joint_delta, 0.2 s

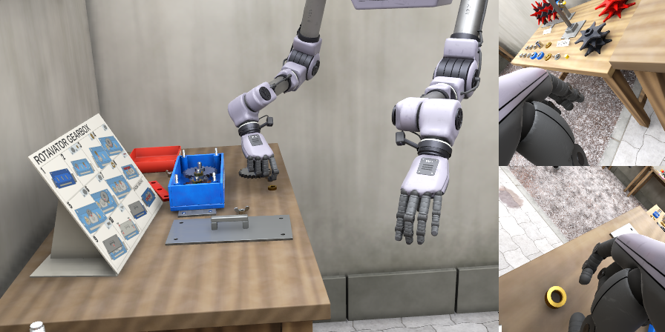R joints -19 20 103 51 -63 -61, 314 -285 851, 0 0 -100, 56 83 0, 20, tips 16 22 108, 23 70 108, 5 44 71, -11 40 63, -27 37 57. L joints 19 -3 71 -4 -53 1, 595 243 916, 0 0 -100, -100 0 0, 96, tips 15 12 123, 26 -105 124, 5 -106 125, -16 -106 122, -40 -102 103. Torso joints 635. Base. Camera 1624 567 1369, -79 -54 -29, -55 83 -5

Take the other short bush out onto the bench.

R525576520559478538503t500498501i500502501m500500503r500500503l500500503 B500500500
